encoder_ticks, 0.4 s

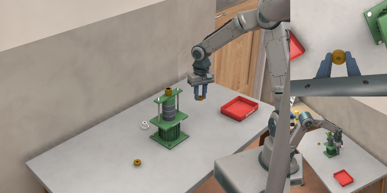R joints 17 27 37 111 -21 49 -148, 509 97 928, -1 1 -100, 3 100 1, 27. Torso joints 481. Camera -646 733 1719, 82 -26 -51, -34 -94 -6
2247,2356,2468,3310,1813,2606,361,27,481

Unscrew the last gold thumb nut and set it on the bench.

2246,2456,2392,3347,1722,2472,382,0,481
